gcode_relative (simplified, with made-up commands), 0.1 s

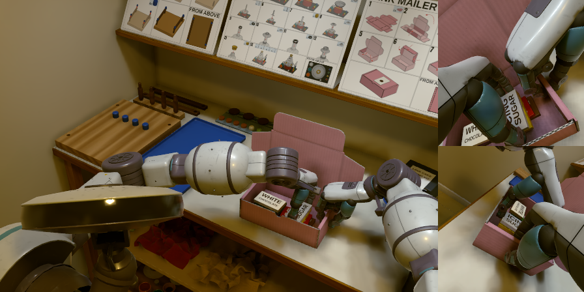R 820 -178 867, 0 15 -99, -2 99 15, 0, tips 21 51 153, 24 76 154, 9 56 78. L 817 -89 877, 1 0 -100, -100 -1 -1, 81, tips 21 -4 153, 30 -104 155, 6 -106 155. Base. Camera -223 -468 1852, 69 44 -57, 54 -84 0

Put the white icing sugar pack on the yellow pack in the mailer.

T1 G91 G1 X0.0 Y0.0 Z-1.1 A0.0 B0.0 C0.0 S0.5
T1 M100 (thumb) 1.0 5.1 -2.0
T1 M100 (index) 1.0 -4.6 -1.6
T2 G91 G1 X0.0 Y-0.3 Z5.7 A0.0 B0.0 C0.0 S79.0
T2 M100 (thumb) 0.0 3.7 -0.5
T2 M100 (index) 0.0 -2.5 0.0
T2 M100 (middle) 0.0 -1.5 0.0
